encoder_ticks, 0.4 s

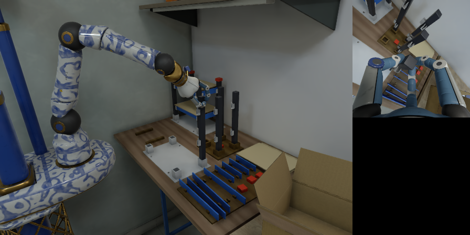R joints 38 13 1 104 47 37 6, 564 -245 296, 69 3 -72, 20 -97 15, 17, tips 0 -24 146, 11 9 143, -9 7 142. Torso joints 576. Base. Camera -27 -1020 649, 47 79 -40, 84 -53 -7
2479,2194,2056,3226,2578,2469,2119,17,0,-24,146,11,9,143,-9,7,142,576,0,0,2048

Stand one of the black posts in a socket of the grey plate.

2580,2224,2077,3272,2778,2525,1922,2,1,9,125,-1,-15,129,-8,-12,136,576,0,0,2048
